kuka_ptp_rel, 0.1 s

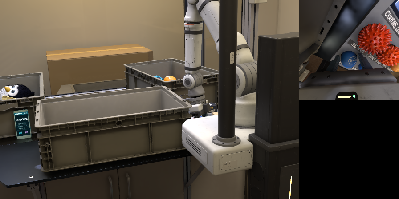R joints -11 36 141 -19 17 -12, 326 31 47, -21 -14 -97, 68 -74 -4, 60. Torso joints 561. Base. Camera -1005 674 626, 92 -27 -28, -30 -95 -5

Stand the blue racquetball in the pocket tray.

GRIP(69.7)
